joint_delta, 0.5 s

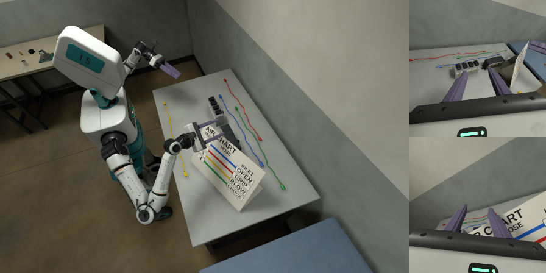R joints 23 62 -2 133 -129 58 67, 542 -266 337, 91 29 -28, 8 -81 -59, 60. L joints 48 67 -9 132 -90 77 45, 450 203 352, 63 -53 -56, -35 -85 40, 60. Torso joints 386. Base. Camera 348 -841 1102, 12 58 -81, 94 -32 -9

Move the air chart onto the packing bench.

R789429281431452790517500 L622471382541384637756500 B500500500
